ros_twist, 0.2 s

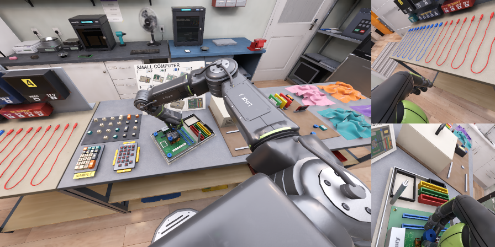R 487 -179 80, 0 0 -100, -34 -94 0, 12, tips 15 30 124, 24 58 125, 5 57 125, -10 41 57, -22 41 51. L 349 471 218, 0 0 -100, -82 -57 1, 96, tips 15 12 123, 21 -106 124, 4 -106 125, -13 -107 122, -28 -104 102. Base. Head -28 48. Camera 92 -34 571, 59 -32 -74, -47 -88 0

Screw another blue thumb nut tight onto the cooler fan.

right_twist: {linear: {x: -0.003, y: 0.002, z: 0.001}, angular: {x: -0.02, y: -0.01, z: -2.03}}
right_gripper: {position: 0.000}
right_thumb: {thumb_x: 0.000, thumb_y: 0.000, thumb_z: 0.000}
right_index: {index_x: 0.000, index_y: 0.000, index_z: 0.000}
right_middle: {middle_x: 0.000, middle_y: 0.000, middle_z: 0.000}
right_ring: {ring_x: 0.001, ring_y: 0.004, ring_z: -0.005}
right_little: {little_x: 0.000, little_y: 0.000, little_z: 0.000}
left_twist: {linear: {x: 0.000, y: 0.000, z: 0.000}, angular: {x: 0.00, y: 0.00, z: 0.00}}
left_gripper: {position: 0.096}
left_thumb: {thumb_x: 0.000, thumb_y: 0.000, thumb_z: 0.000}
left_index: {index_x: 0.000, index_y: 0.000, index_z: 0.000}
left_middle: {middle_x: 0.000, middle_y: 0.000, middle_z: 0.000}
left_ring: {ring_x: 0.000, ring_y: 0.000, ring_z: 0.000}
left_little: {little_x: 0.000, little_y: 0.000, little_z: 0.000}
cmd_vel: {linear: {x: 0.000, y: 0.000}, angular: {z: 0.00}}
head: {pan: 0.00, tilt: 0.00}
